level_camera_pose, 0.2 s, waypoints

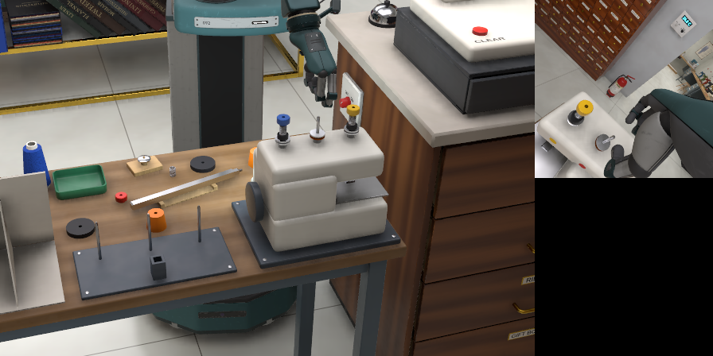R 116 805 1464, 0 100 1, 33 1 -94, 25, tips 16 19 107, 16 75 108, 6 44 74. Camera 1090, 1 56 83, 100 -2 0
R529701616500600501533501406025t500500500i500500500m500500500

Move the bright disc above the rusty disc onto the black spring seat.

R528708613500600500533500406025
